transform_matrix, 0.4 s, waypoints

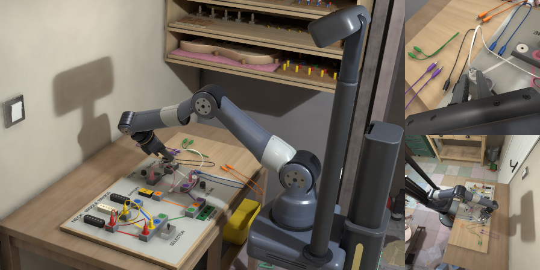R 590 -114 74, -45 -54 -71, -77 64 0, 17. Base. Camera -272 1505 1035, 37 -82 -43, -90 -43 5
matrix: -0.455 -0.771 -0.445 0.590 -0.550 0.636 -0.541 -0.114 0.701 -0.001 -0.713 0.074; gripper: 0.017
base: 0.000 0.000 0.000

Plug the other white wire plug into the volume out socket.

matrix: -0.417 -0.796 -0.439 0.591 -0.651 0.598 -0.467 -0.099 0.634 0.091 -0.768 0.136
base: 0.000 0.000 0.001
